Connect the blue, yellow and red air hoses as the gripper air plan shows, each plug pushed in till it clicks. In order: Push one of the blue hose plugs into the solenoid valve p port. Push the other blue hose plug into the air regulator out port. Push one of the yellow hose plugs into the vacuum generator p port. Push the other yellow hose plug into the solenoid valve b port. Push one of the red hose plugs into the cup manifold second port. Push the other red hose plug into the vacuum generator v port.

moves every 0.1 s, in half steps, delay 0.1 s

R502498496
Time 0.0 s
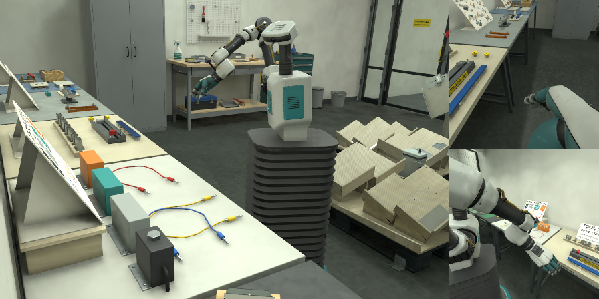C518 R465596768449581471457506590096t515488623i521606624m504606625r487607622l472604602e551508794

E492502
E470506
E438511
R501496499 E404517
E375523
E354527
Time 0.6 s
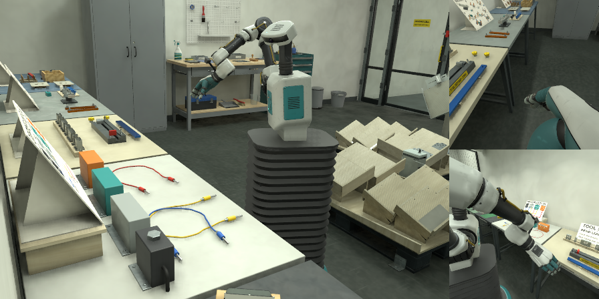C518 R465596768449581471457506590096t515488623i521606624m504606625r487607622l472604602e551508794

E345529
E349528
E364525
E390520
E425514
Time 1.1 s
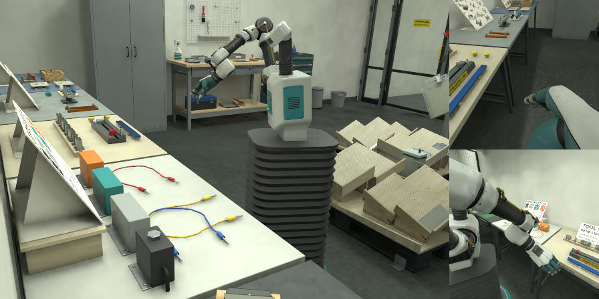C518 R465596768449581471457506590096t515488623i521606624m504606625r487607622l472604602e551508795

hold
hold
hold
hold
hold
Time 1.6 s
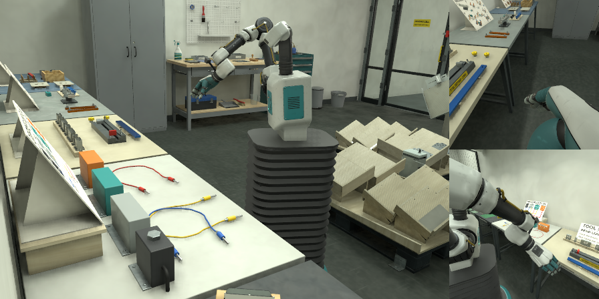C518 R465596768449581471457506590096t515488623i521606624m504606625r487607622l472604602e551508795

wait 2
Rm500499500
Ri498500500m500485500r500492501l500499501
Ri496500500m500453485r500462496l502480507
Ri495500500m501445465r502437471l505448498
Rm502458453r502446450l507437471
Ri498500500m502482464r502473451l505458452
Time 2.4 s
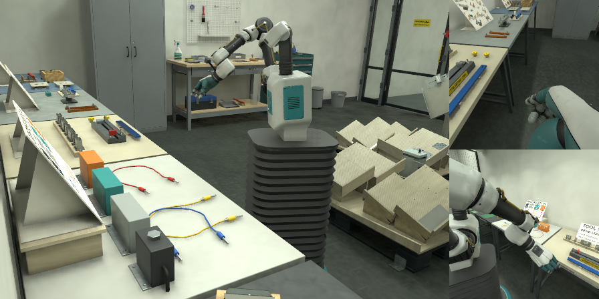C518 R465596768449581471457506590081t515488623i517606624m504561611r487566616l474580609e551508795

Rr501495473l502486464
Rl500501482
Rr500501497l500501496
R493498499t500511501i500489501l501501496
R478498501
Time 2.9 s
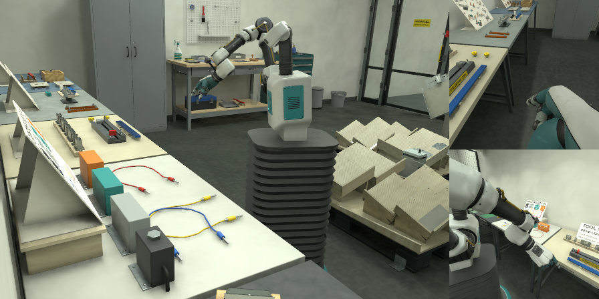C518 R465596768449581471457506590072t515488623i516605624m506543575r490540567l478539561e551508794

R473498503t500513501i500487500
Rt500510497i499487489
Rt500512490i500486484
Rt501513483i501489484
Ri502490492
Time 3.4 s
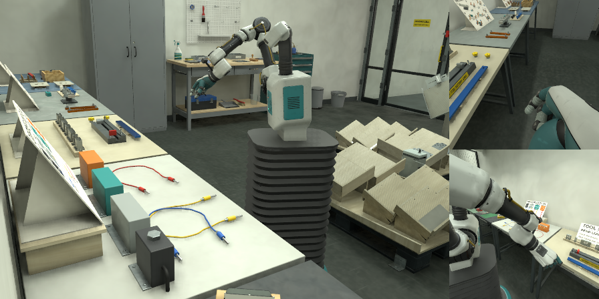C518 R461596769449581471457506590040t515507621i515582616m506543575r490540566l479539560e548508793

Rt501510491i502490498
Rt500510497i501489500
R500494496t501510499i500495500
R502494495t500504499i500499499
R502494495t500503498i501494497m500500498r500500498l500500499
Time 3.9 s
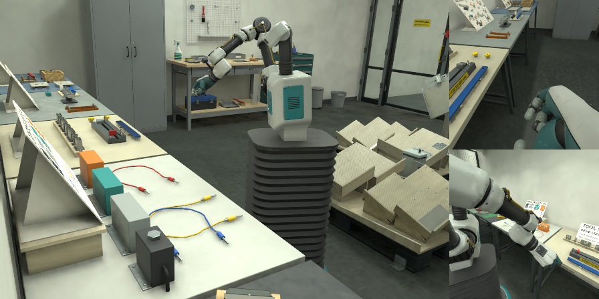C518 R461596769449581471457506590017t517523607i517567608m506543575r490540566l479539560e549508793

Rt500499500i500498500m500500499r501500500l500499500
Rt501502501
Rt500503500i500498500l501500500
Rt500502500i500501500m500500501l500501500
Rt500501500r499500500
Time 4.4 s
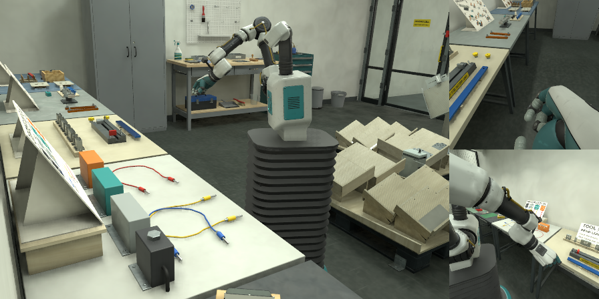C518 R461595768449581471457506590012t517527607i518565607m506543574r491540566l479539559e549507793

R501498493496500500500
R501498488491502500500
R501500482485504500500
R499500478478504501500
R499502472472504501500
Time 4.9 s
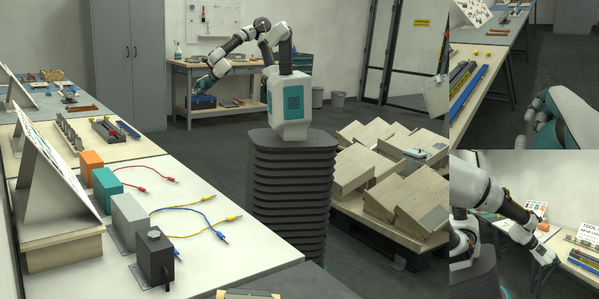C518 R461595767449579467458511590012t517528607i518566607m506543574r490540566l478540559e549508794

R499500468466506502500
R497498462459508501500
R496494456452510501500
R494490452446512502500
R493484449442512501500
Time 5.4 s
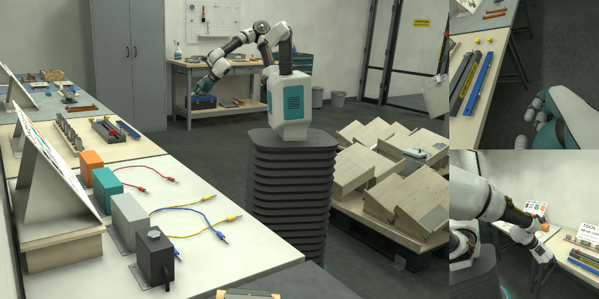C518 R460595759446566448463537585012t517528607i518566607m506543574r490540566l478540559e549513800

R488476448435514500500
R487468449430514500500
R485460450426516500500
R482450453421518499500
R478438459414520498500
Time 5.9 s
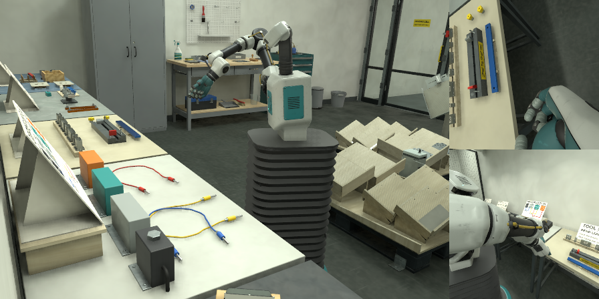C518 R457589746438531428472577558012t517528607i518566607m506543574r490540566l478540559e549523810

R474430470410520498500
R470422482403522497500
R469416498402522495500
R465412515397524495500
R462412532395524494500
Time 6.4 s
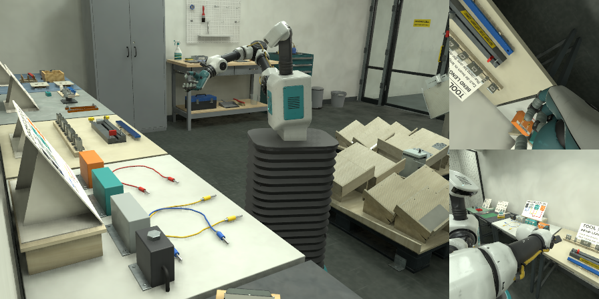C518 R450570741425480437480598493012t517528607i518566607m506543574r490540566l478540559e549541822

R458420553391526491500
R456428574387526491500
R455442592383526488500
R456458609379526487500
R457474621370528483500
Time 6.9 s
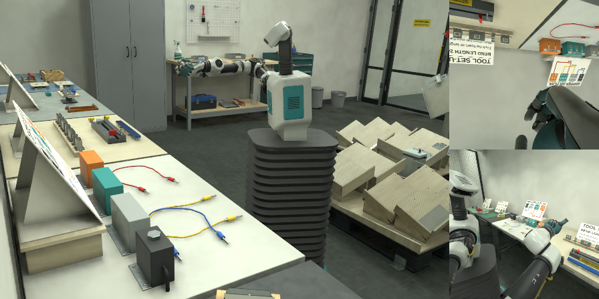C518 R440552755414452484478564427012t517528607i518566607m506543574r490540566l478540559e548565828

R466490626363528481500
R475498622363528481500
R481506617371530484500
R484514618382532484500
R485526620392534484500e480550485
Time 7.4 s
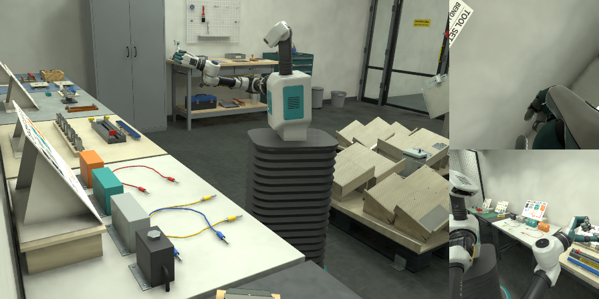C518 R431551790413490548458463417012t517528607i518566607m506543574r490540566l478540559e546589828

R484542618400534480500e474556481
R483558610407534477500e468552477
R484572594414530472500
R483582577418526468500
R482588558423520464500
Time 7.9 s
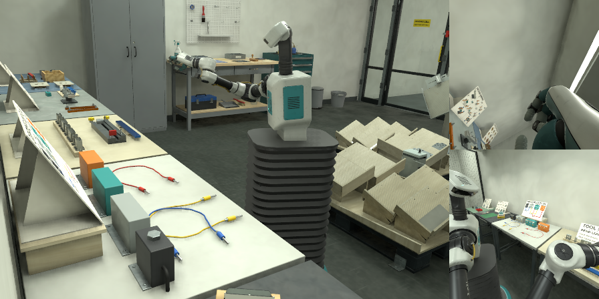C518 R427565818431550553433428481012t517528607i518566607m506543574r490540566l478540559e540600823

R478590540427512462500
R472586521435502461500
R470576500440492463500
R467564475446482467500
R468548457452476471500
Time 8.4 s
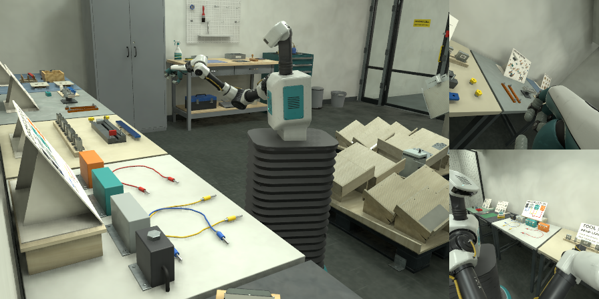C518 R422589825457589514414455522012t517528607i518566607m506543574r490540566l478540559e526608814

R469538444456474475500
R472524440462472477500
R475516443470474481500
R478508444475472483500
R482504444480474485500
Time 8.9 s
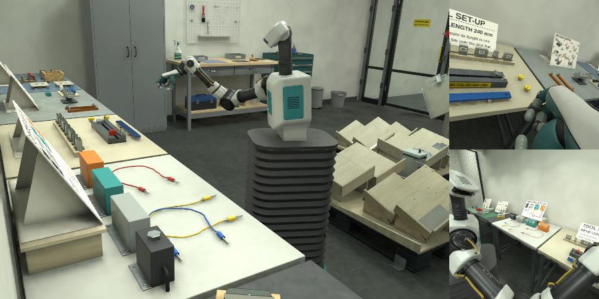C518 R415599812479594474403482514012t517528607i518566607m506543574r490540566l478540559e510606803

R486498443483474486500
R490494441485474487500
R492490442488474488500
R495486443489476490500
R498484444490476491500
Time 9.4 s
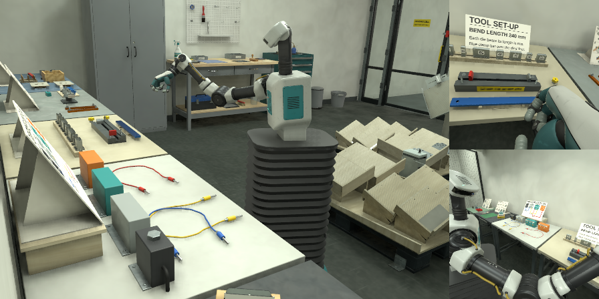C518 R411599798498591458400494493012t517528607i518566607m506543574r490540566l478540559e499599793

R499482448490478493500
R501482452493480494500
R502482455494482496500
R505484461495482498500
R506486469495486498500
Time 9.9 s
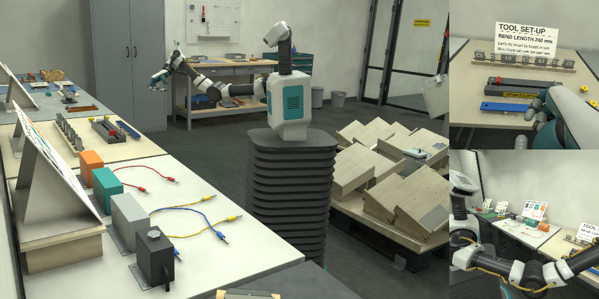C518 R411596786511587453403499476012t517528607i518566607m506543574r490540566l478540559e492592786

R505488476497490497500
R505490482499492498500
R503492488
R503494492500498500500
hold
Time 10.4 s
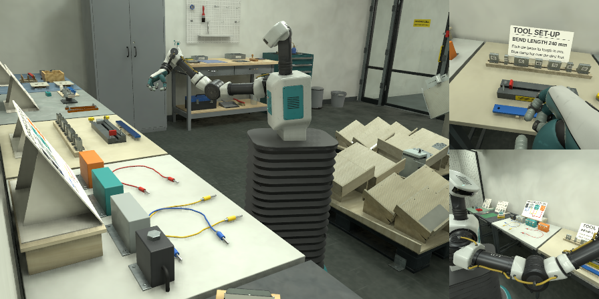C518 R411594781517586452406500467012t517528607i518566607m506543574r490540566l478540559e490589783

hold
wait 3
R506496499
hold
hold
hold
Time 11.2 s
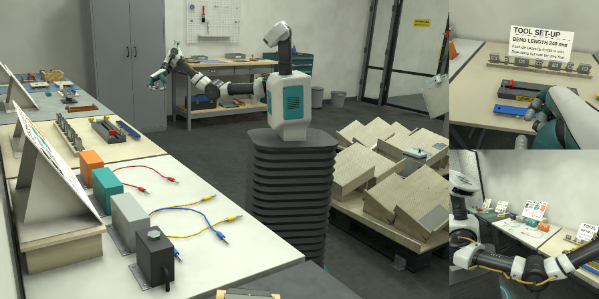C518 R412594781517586452406500467012t517528607i518566607m506543574r490540566l478540559e491589783

hold
B500503500
B499507501
B498512502
B497518503
B497523503
B496529503
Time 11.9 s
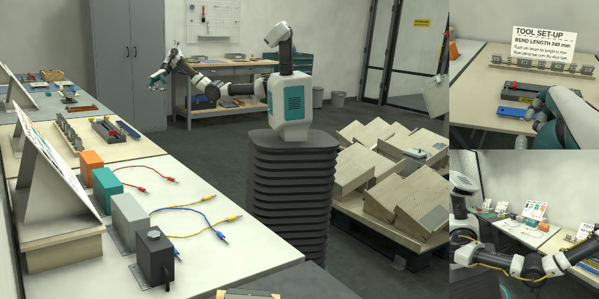C518 R412594776517586452406500467012t517528607i518566607m506543574r490540566l478540559e491589779

B496533504
B495538505
B494542506
B493548506
B493551507
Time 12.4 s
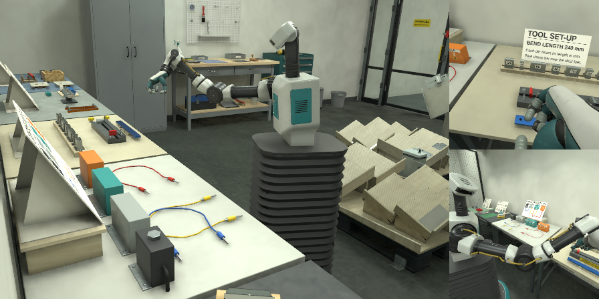C518 R415594758518586452406500465012t517528607i518566607m506543574r490540566l478540559e495589760

B493556507
B492558508
B492563508
B491566509
B491568509
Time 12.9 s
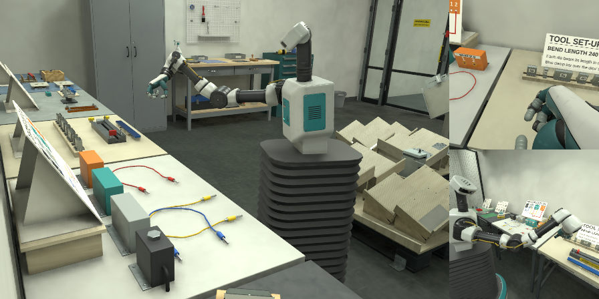C518 R422594723520586452407500463012t517528607i518566607m506543574r490540566l478540559e501589729

B490571509
B490573509
B489575510
B489577510
B489577510
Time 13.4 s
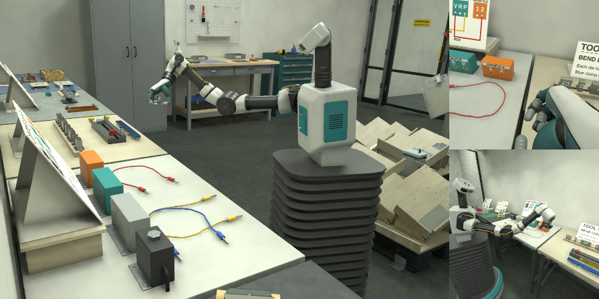C518 R431594682521586453409500460012t517528607i518566607m506543574r490540566l478540559e510589691

B489577510
B489578511
B489578510
B489578510
B489578510
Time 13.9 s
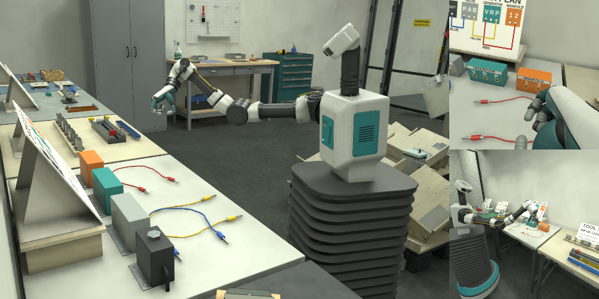C518 R443594637523586454410500456012t517528607i518566607m506543574r490540566l478540559e521589649

B490576510
B490575510
B490573510
B490570509
B491567509
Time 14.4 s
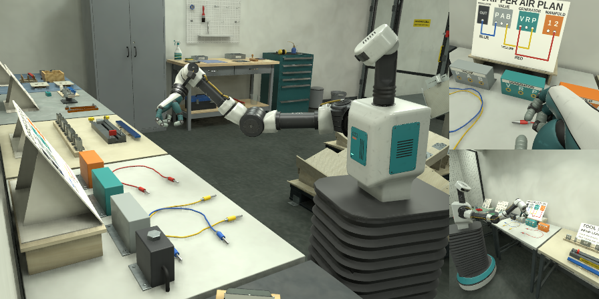C518 R456594594524586455412500453012t517528607i518566607m506543574r490540566l478540559e533589609

B491564508
B491562508
B492558508
B493554507
B493550506
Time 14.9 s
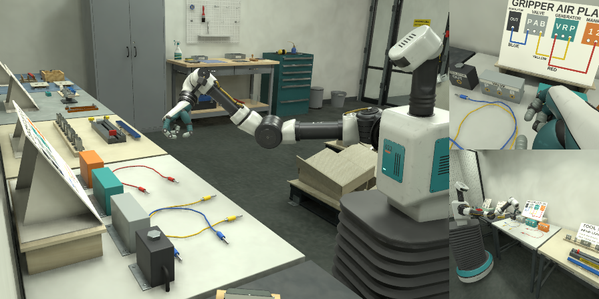C518 R468594559526586456413500450012t517528607i518566607m506543574r490540566l478540559e545589576

B494546506
B494540506
B495537505
B496531504
B497527503
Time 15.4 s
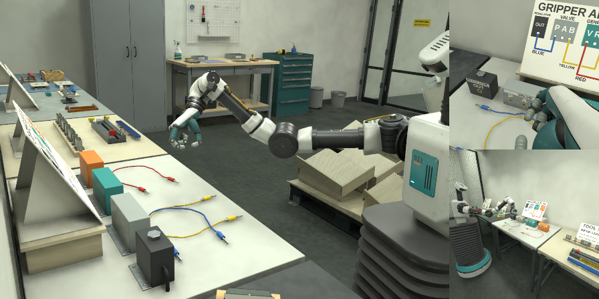C518 R477594534527586456414500449012t517528607i518566607m506543574r490540566l478540559e553589553

B497521503
B498516502
B498511501
hold
hold
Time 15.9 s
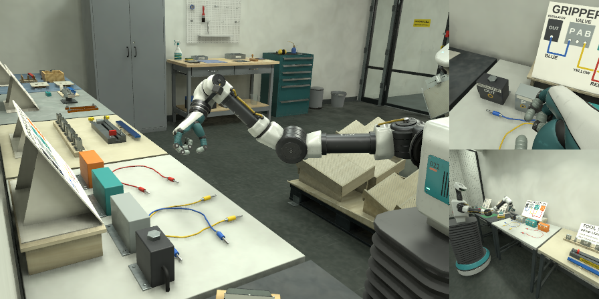C518 R481594523527586456415500448012t517528607i518566607m506543574r490540566l478540559e557589543

hold
hold
hold
hold
hold
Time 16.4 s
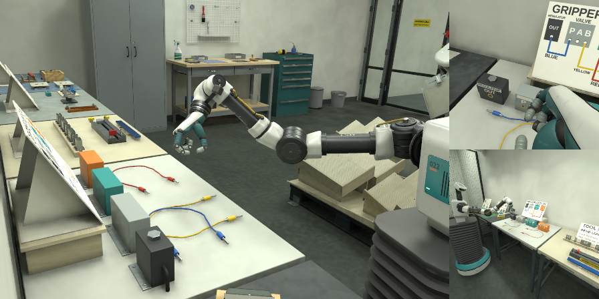C518 R481594523527586456415500448012t517528607i518566607m506543574r490540566l478540559e558589542

hold
hold
R502500487
R499508476
R496536460498500498500
R493564456495500497500
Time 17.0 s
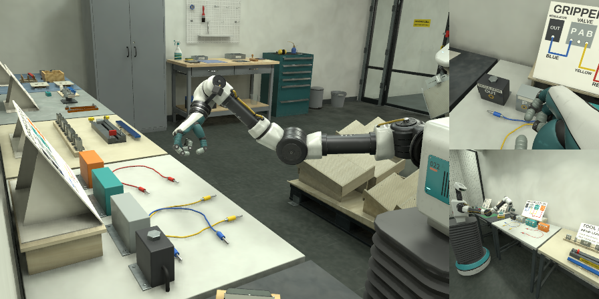C518 R481595521527586456415500448012t517528607i518566607m506543574r490540566l478540559e557590541

R494584450495500495500
R496588450
R497588445500502498500
R495588444502504502500
R489586445503502504500
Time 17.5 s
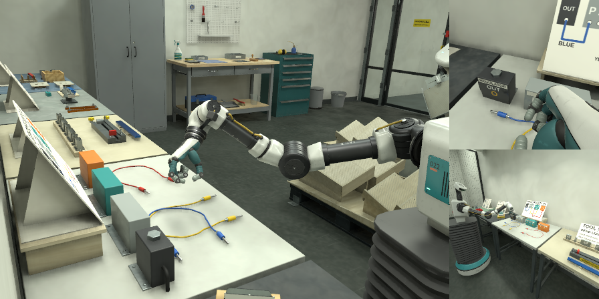C518 R479614510529584454415501448012t517528607i518566607m506543574r490540566l478540559e559601537

R485582446503500505500
R486574452
R492562459503500504500
R498542472
R504526481
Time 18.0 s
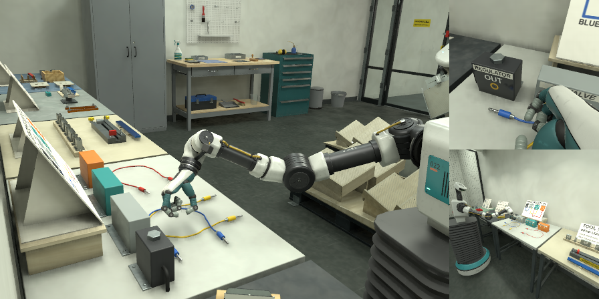C518 R475632499528585455414501448012t517528607i518566607m506543574r490540566l478540559e561607528

R504510491
hold
R504496497
hold
hold
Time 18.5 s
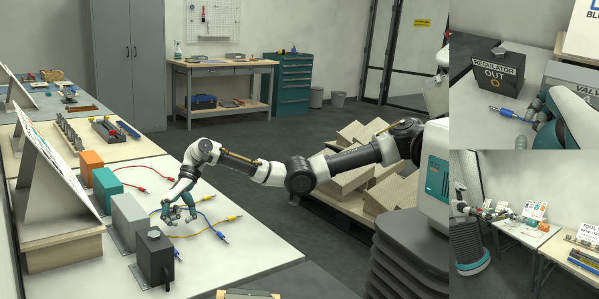C518 R475637496527586456414500449012t517528607i518566607m506543574r490540566l478540559e561609527

R504496497t499490500i498512500
R505496495t497484509i497521514
R504496491t499477516i498531518
R506496489t498475516
R505498487t502482509
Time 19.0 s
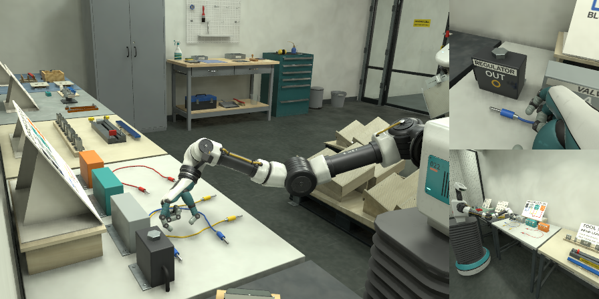C518 R475637495527586456414500449038t516513616i514588622m506543574r490540566l478540559e561609527

R507498486t500492502
R505498487t500497500
R506498489
R506498489t499499500
R507498486
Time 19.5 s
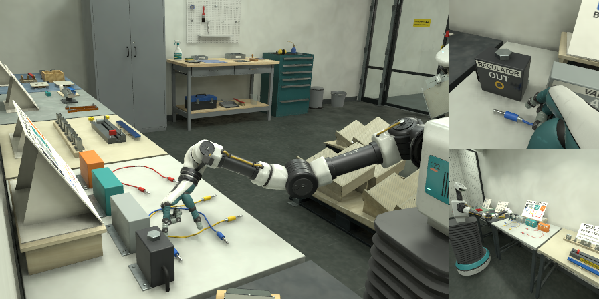C518 R475638492527586456414500449062t516495625i515599625m506543574r490540566l478540559e562610525

R505500487
R505500487
R505502487
R507502486
R505504487
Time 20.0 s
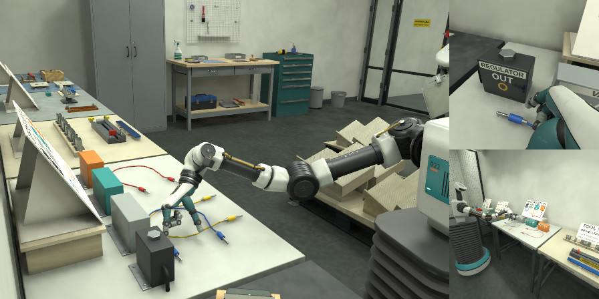C518 R476639489527586456414500449062t515494625i515599625m506543574r490540566l478540559e562612524

R506504489
R506506489
R506508491
R504510491
R505510493
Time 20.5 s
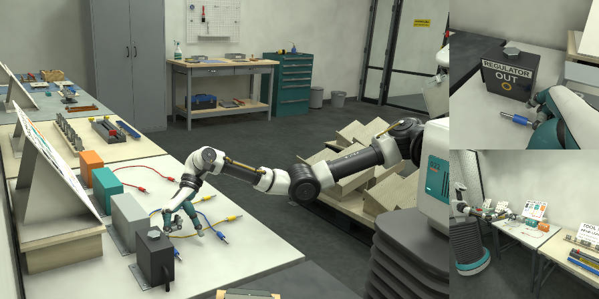C518 R477641487527586456414500449062t515494625i515599625m506543574r490540566l478540559e563613522

R505512493
R505512495
R504514497
R504512499
R511510504
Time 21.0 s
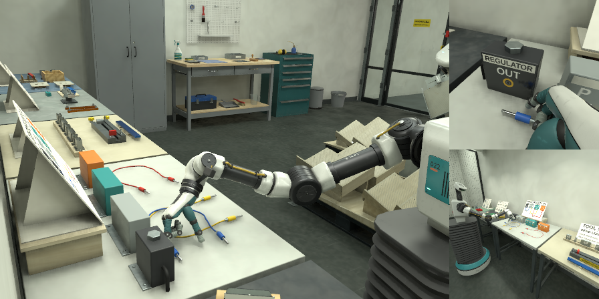C518 R477645486527586456414500449062t515494625i515599625m506543574r490540566l478540559e564614522

R518504509
R525500513
R527496515
R529496514
R527496515
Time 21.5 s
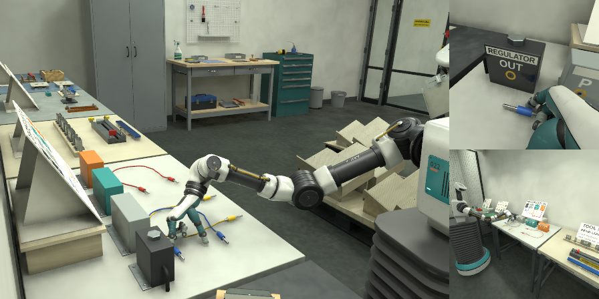C518 R481647488526586456414500449062t515494625i515599625m506543574r490540566l478540559e567620525

R522496510
R516496507
hold
R506496501
hold
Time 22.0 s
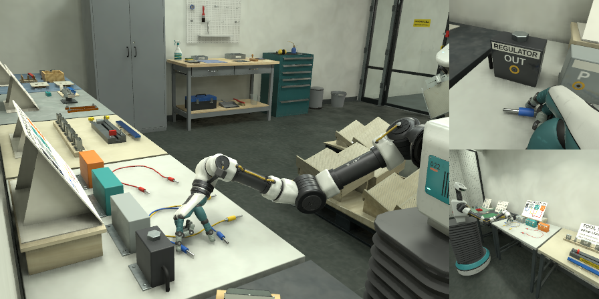C518 R485647490526586456414500449062t515494625i515599625m506543574r490540566l478540559e570624528

hold
hold
hold
hold
R500496498
hold
